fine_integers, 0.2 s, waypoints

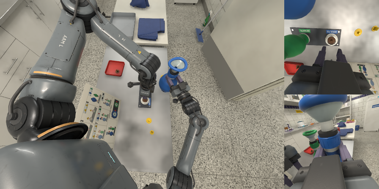R 548 182 994, 33 94 0, 94 -33 0, 47. L 382 223 892, -1 0 -100, -79 -61 0, 38. Base. Head 49 67. Camera 198 44 1507, 25 29 -92, 76 -65 0
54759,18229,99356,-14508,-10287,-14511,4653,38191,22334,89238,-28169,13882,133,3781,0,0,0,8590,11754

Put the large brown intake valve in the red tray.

54785,18242,99469,-14398,-10264,-14531,3654,38251,22362,84046,-27998,14213,57,3781,8,-3,-9,8569,11750
